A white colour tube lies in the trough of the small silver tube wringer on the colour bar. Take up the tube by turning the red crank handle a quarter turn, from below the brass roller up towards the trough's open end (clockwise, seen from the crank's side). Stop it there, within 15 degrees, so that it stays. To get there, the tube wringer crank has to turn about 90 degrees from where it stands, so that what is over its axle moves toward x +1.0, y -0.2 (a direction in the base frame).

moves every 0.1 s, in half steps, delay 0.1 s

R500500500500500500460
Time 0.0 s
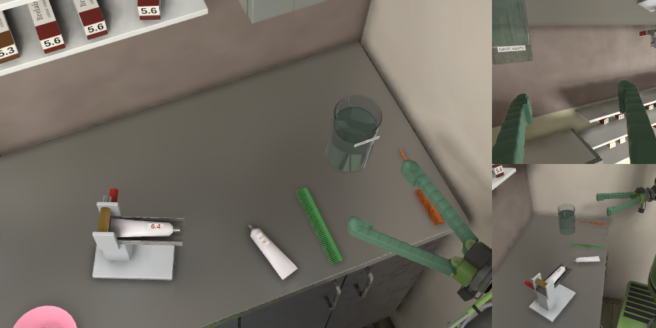C560 R561788396430507571429503429140e594690321

R494500501500498498460
R485502505501496496460
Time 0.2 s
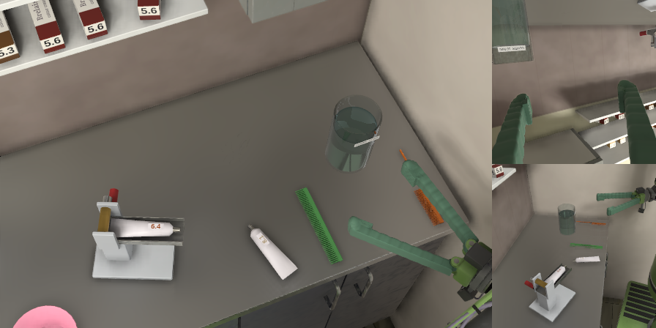C560 R560788396429508570430504429140e594690321

R469506513503492494500
R452508518504486491460
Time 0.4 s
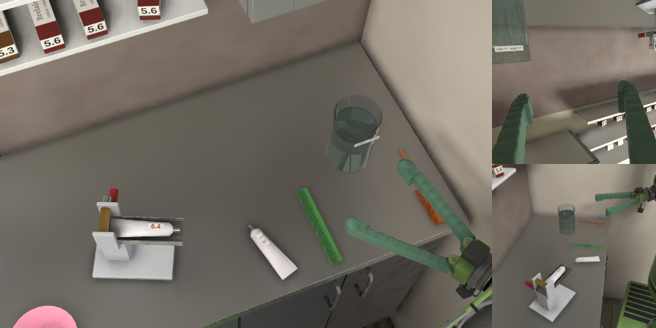C560 R556789398427508567433507426126e593690323

R433512524507482485460
R417514530509478481460
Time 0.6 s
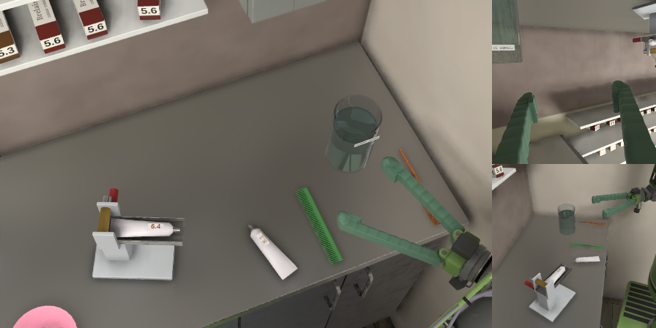C560 R548790401422511562439513422109e589690328

R411518531510474479460
R413518531512474478460
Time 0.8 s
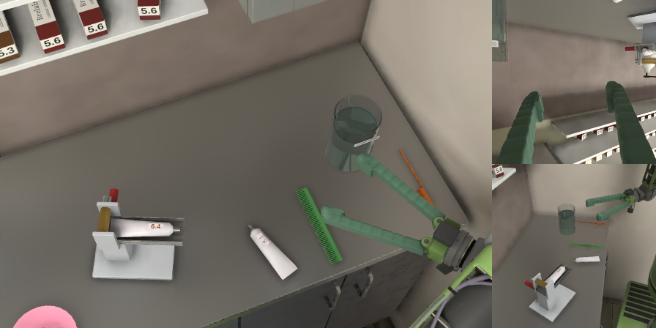C560 R538792404417515554449521416094e584689334

R416520527514474478460
R416520525516474479460
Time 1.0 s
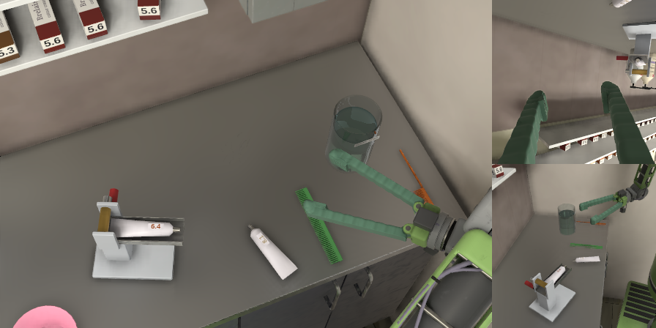C560 R531794406414518548457528414081e578689339

R420520524516476479467
R425518523518476479500
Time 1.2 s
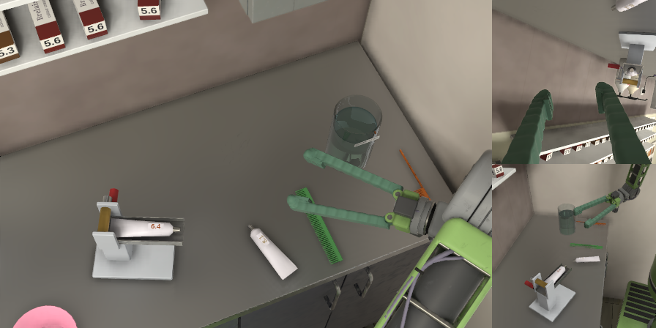C560 R520796410411524539471538412059e572689344

R427518521520476479500
R429520522520476479500
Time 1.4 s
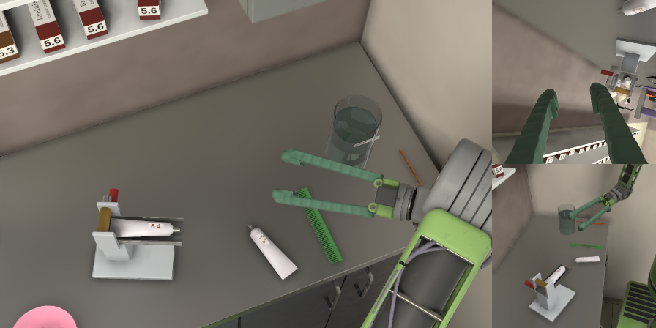C560 R514798412410527534480545413048e566689348

R431520522520478479500
R433518520520478481500
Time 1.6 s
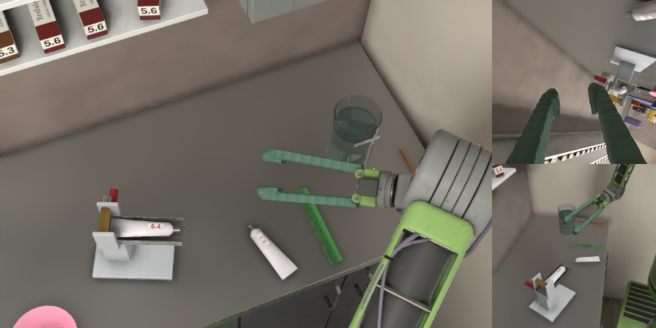C560 R506800414409532528492553415048e560689351

R434518518522478482500
R434518518524478482500
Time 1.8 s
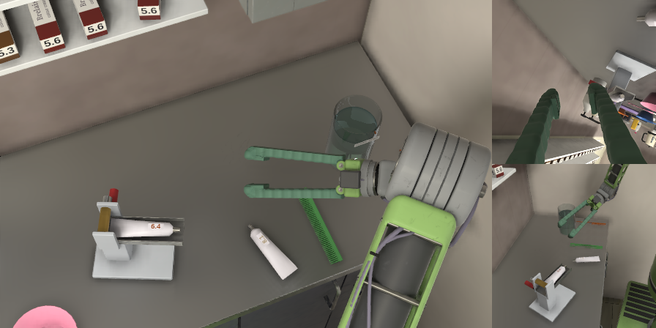C560 R499802416409536523503560420048e554689354

R434518517524478482500
R437516513523476484500
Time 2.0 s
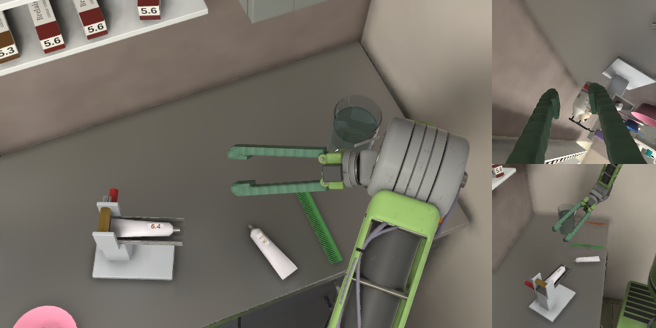C560 R491804418410540518514566426048e548688356

R437516513523476484500
R435516511523478484500
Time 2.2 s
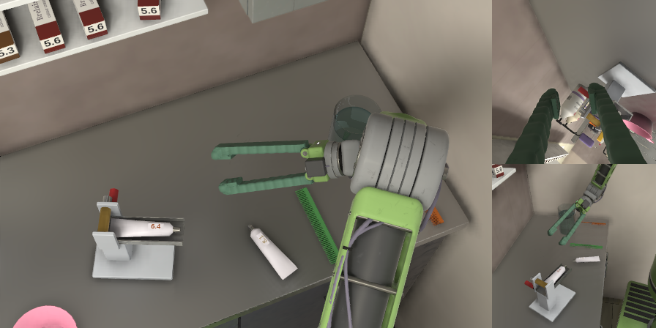C560 R482806420412545512528572436048e543689358

R434516506523478484500
R435514502525476486500
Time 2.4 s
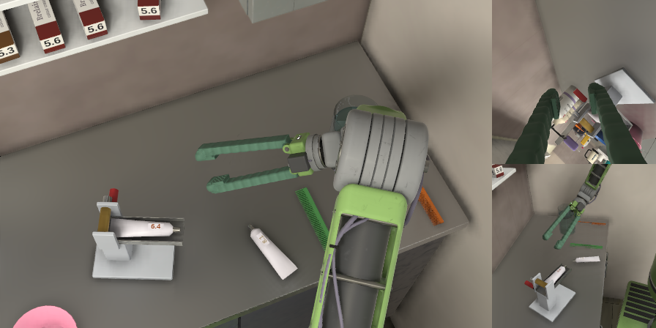C560 R477808420413548510535575443048e537688359

R435514500525476486500
R435514498523476486500
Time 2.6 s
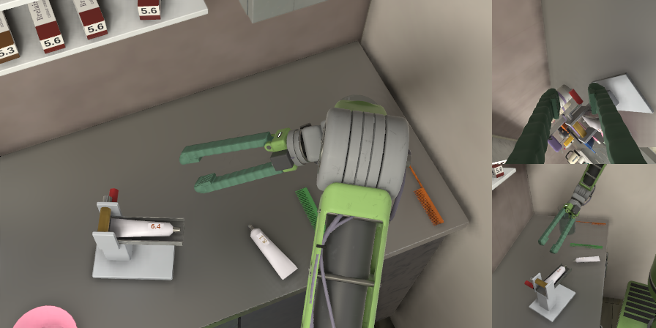C560 R469809420415552506544577454048e531688360

R432512492523474488500
R433510488524474488500
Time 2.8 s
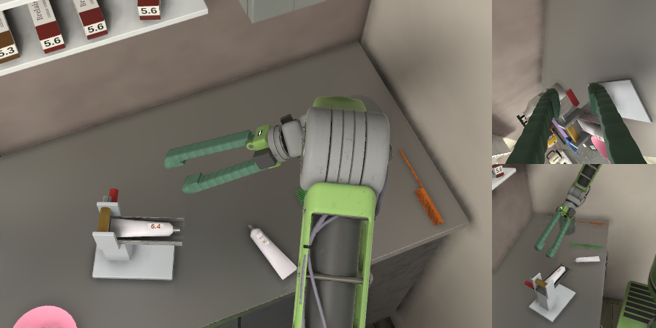C560 R462811420417556502552578466048e525687360

R435510486522476490500
R438508481520476491500
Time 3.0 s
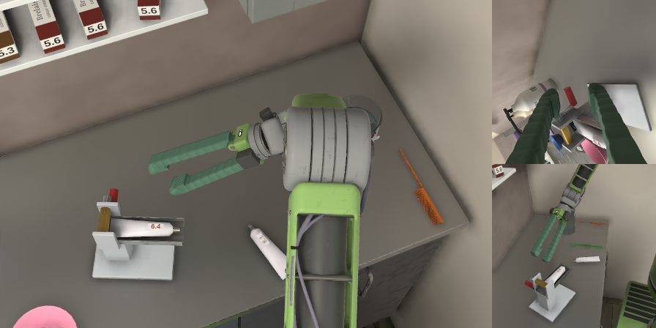C560 R455812418419559499558579478048e520686360

R449508481518480493500
R460506485514484492500
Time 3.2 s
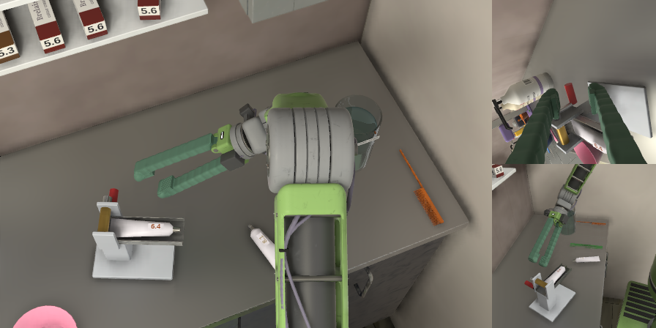C560 R448813416422562497562578490048e515685360

R472504487509488496500
R481502491507492497500
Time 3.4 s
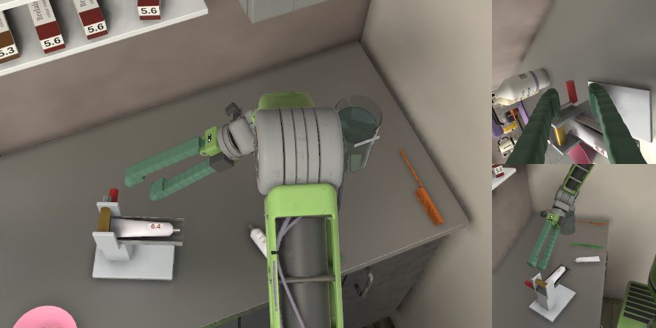C560 R445813415423564496564577495048e512684359

R491500494
hold
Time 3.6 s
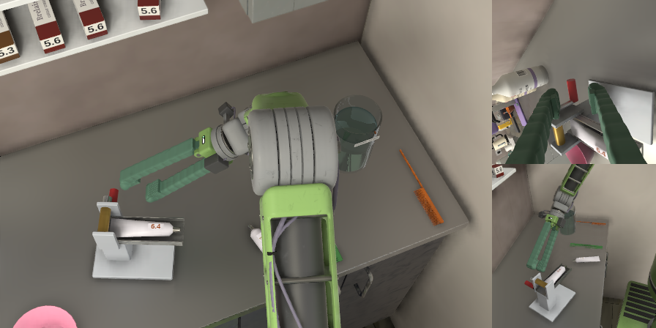C560 R444813414423564495564577497048e511684359

hold
R500502502500500500490
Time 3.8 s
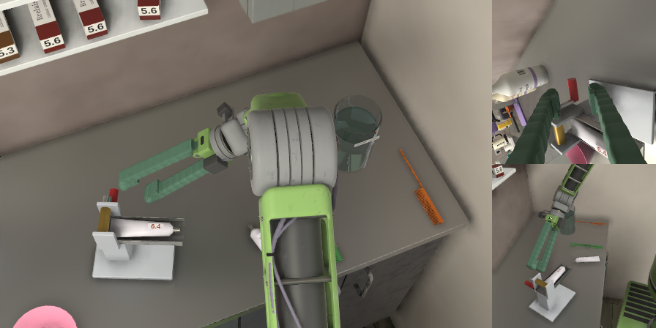C560 R444813414423564495564577497048e511684359

R490508500
R478518500
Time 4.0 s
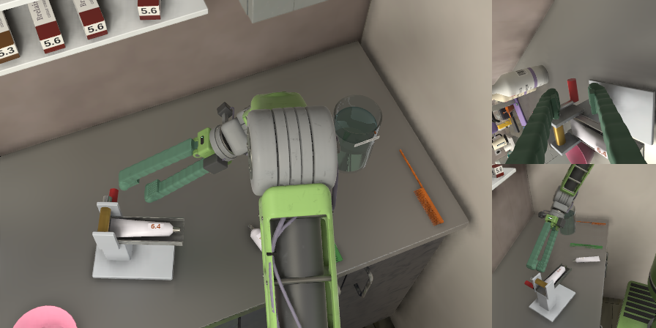C560 R443814414423564495564577497048e511684359

R462532499
R452540497
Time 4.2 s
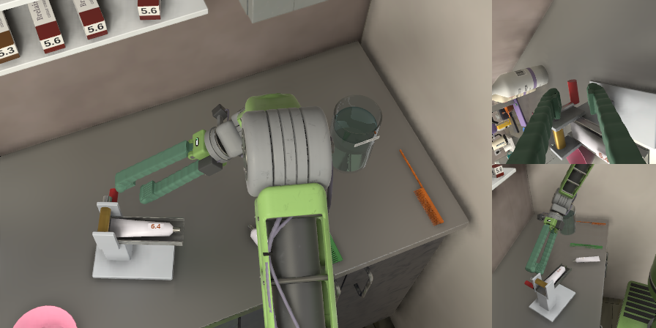C560 R438818414423564495564576497038e508687360

R452538497
R462532499500500500490
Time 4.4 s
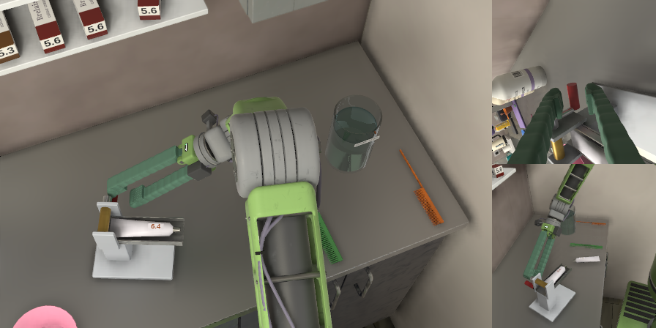C560 R434822413423564495564577497038e505690362

R474524499
R484514499
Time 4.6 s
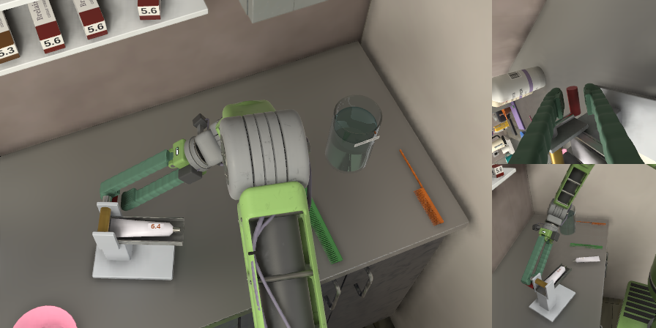C560 R431824413424564494564576497028e503693363

R492504499
hold
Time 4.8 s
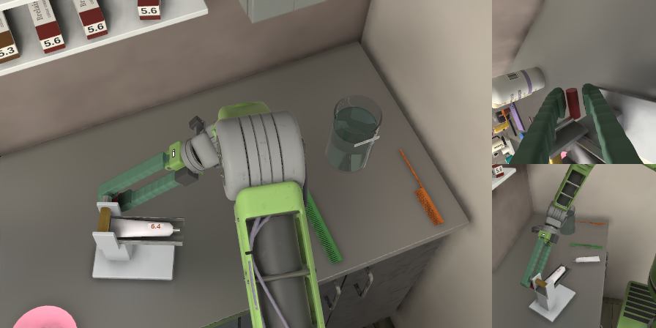C560 R430825413423564495564576497028e502693363

R500500500
R500500500500500500489
R500500500
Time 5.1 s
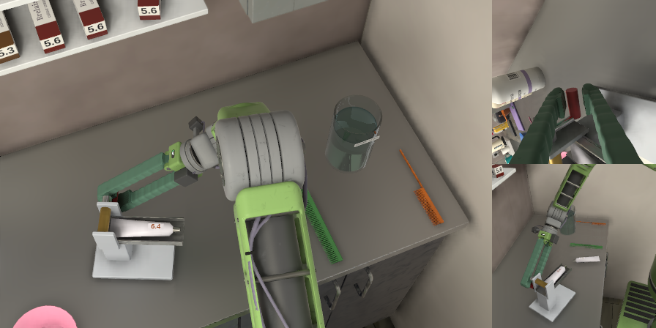C560 R430825413423564495564576497028e502693363

hold
hold
hold
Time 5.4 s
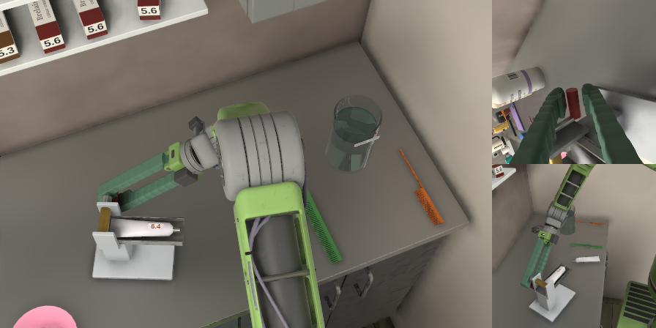C560 R430825413423564495564577497021e502693363

hold
R500502500500500500497
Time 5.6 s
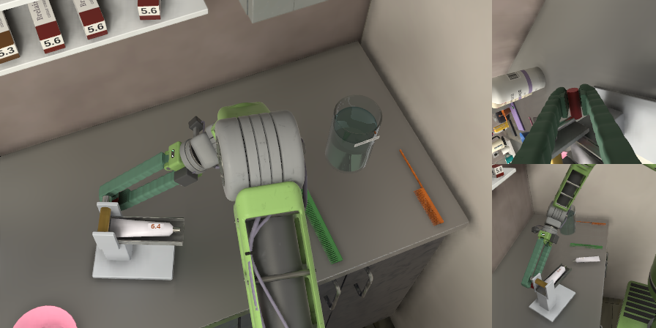C560 R430825413423564495564577497018e502693363

hold
R500502500500500500496
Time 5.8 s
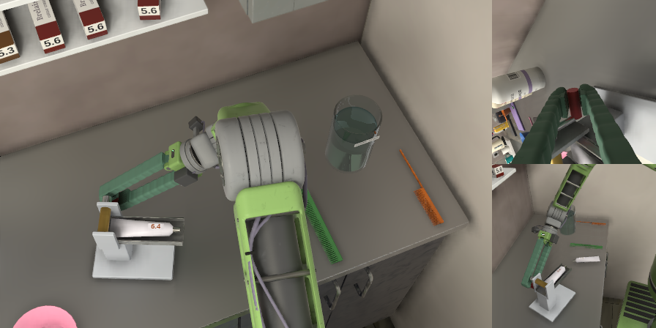C560 R430825413423564495564577497017e502693363

R500502500500500500509
hold
R500502500500500500490
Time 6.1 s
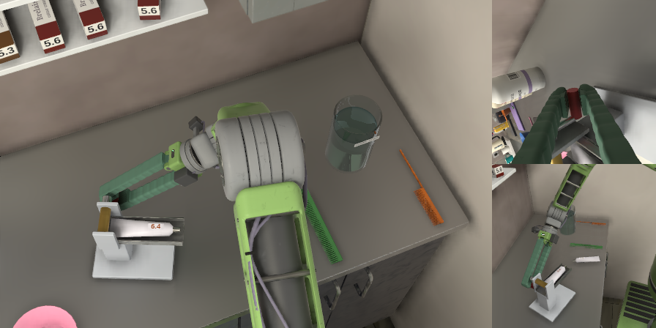C560 R430825413423564495564577497017e502693363

hold
hold
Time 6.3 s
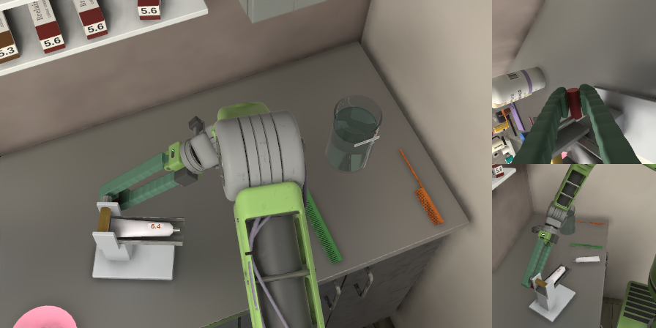C560 R430825413423564495564577497017e502693363

R500502500500500500509
hold
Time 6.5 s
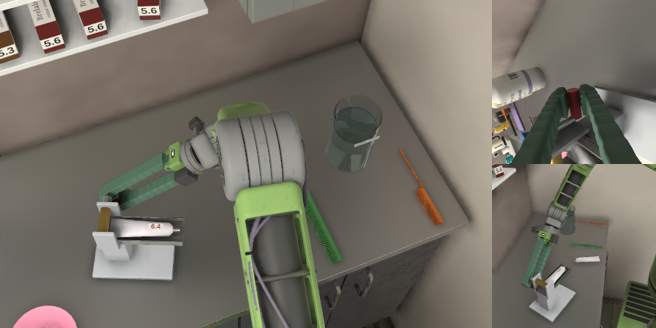C560 R430825413423564495564577497017e502693363

hold
hold
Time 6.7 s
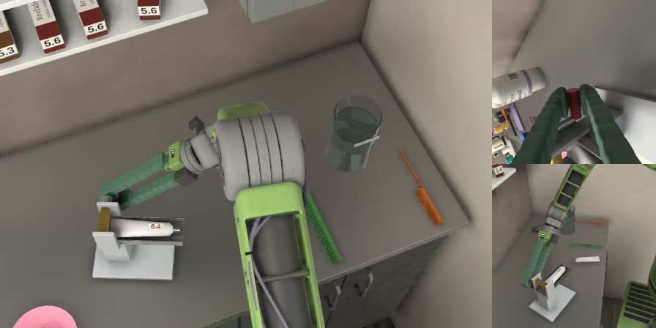C560 R430825413423564495564577497018e502693363

hold
R502502500501500496500
R506502499500500488500
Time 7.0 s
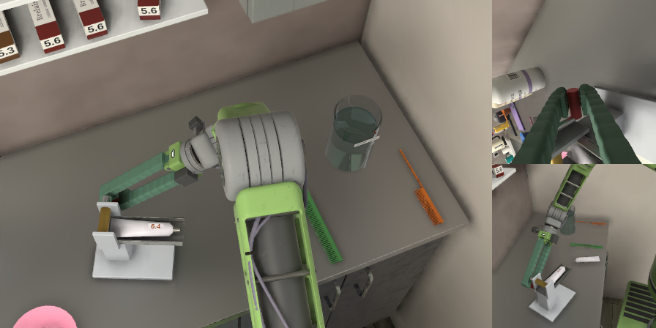C560 R430825413424565495565576497018e502693362

R511502498500500478500
R514502499499500471500
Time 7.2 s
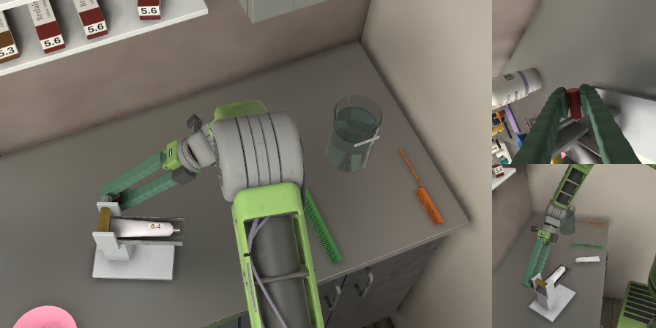C560 R431825413430571495571570497018e500689360

R516502499498500467500
R518498499498500467490
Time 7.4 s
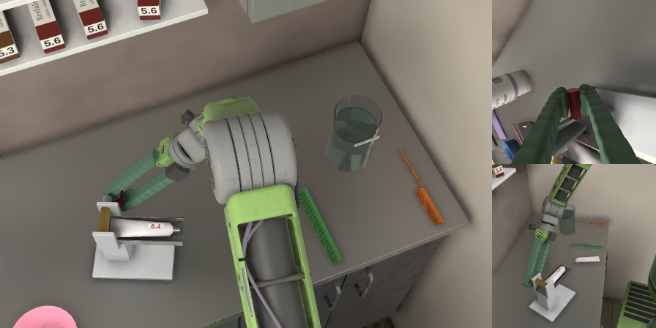C560 R433825413441581494581559496017e497686358

R518496499498500465500
R516496499498500465500
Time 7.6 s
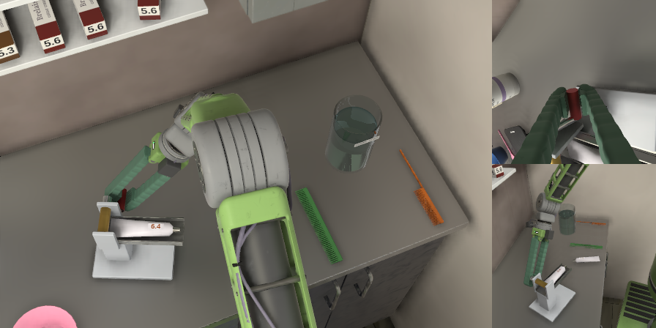C560 R435825413449586494586551496017e494683355

R510496500
R504498501499500494500
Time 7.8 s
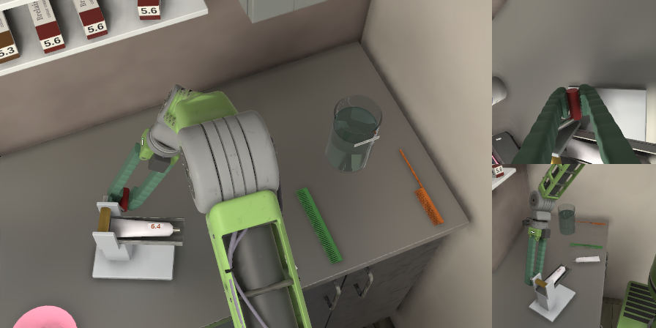C560 R436825413457590493590543496015e491681354

hold
hold
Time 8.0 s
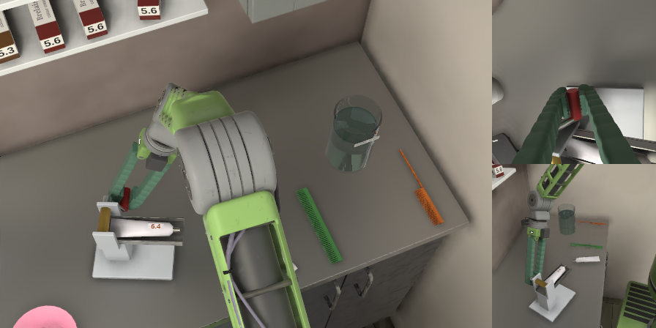C560 R436825413458590493591542496014e491681353

R500500500500500500500
hold
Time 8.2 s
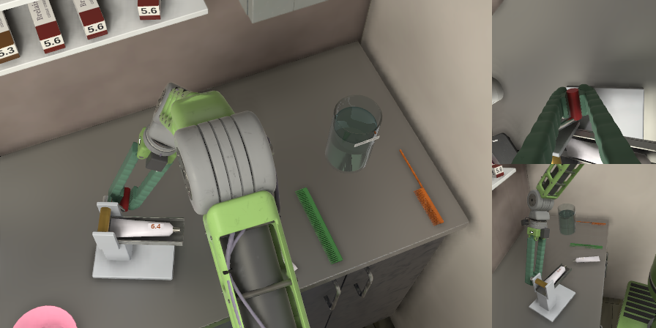C560 R436825413458590493591542496014e491681353

hold
hold
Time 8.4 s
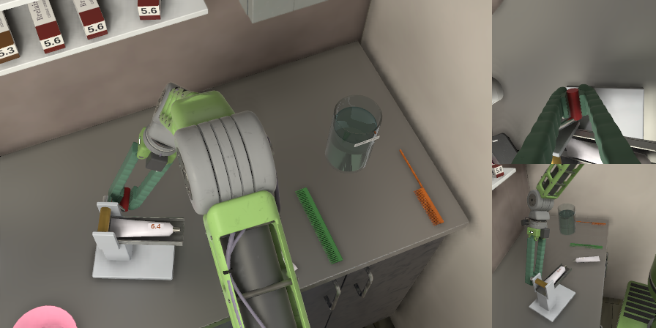C560 R436825413458590493591542496014e491681353

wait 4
R500500500500500500510
R500500500500500500508
hold
hold
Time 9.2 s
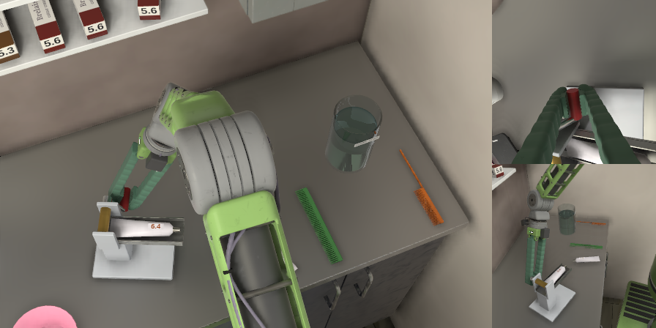C560 R436825413458590493591542496015e491681353

hold
hold
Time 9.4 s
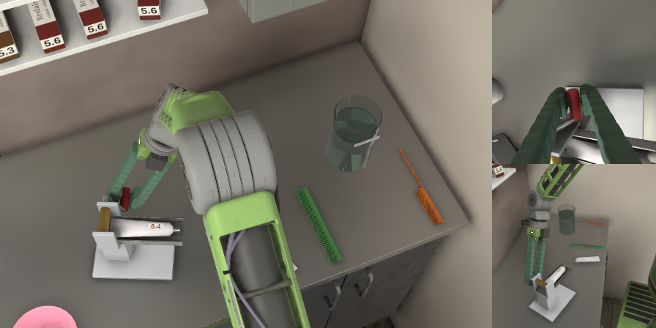C560 R436825413458590493591542496023e491681353

R500498500
R502494500
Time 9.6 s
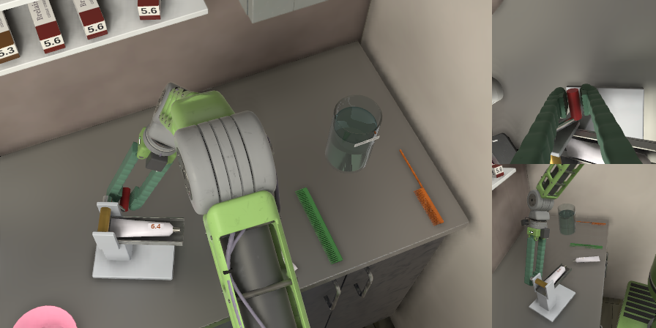C560 R436824413458590493591542496022e491681353

R504494501500500500495
hold
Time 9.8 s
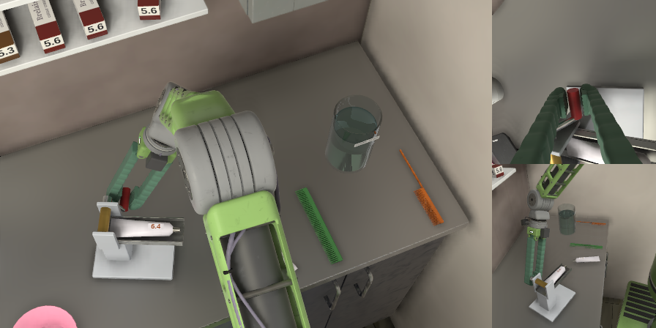C560 R436824413458590493591542496021e491681353

hold
R500500500500500500497
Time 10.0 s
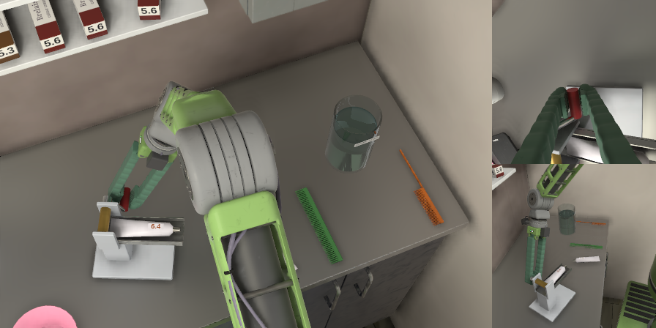C560 R436824413458590493591542496018e491681353

hold
R500500500500500500496
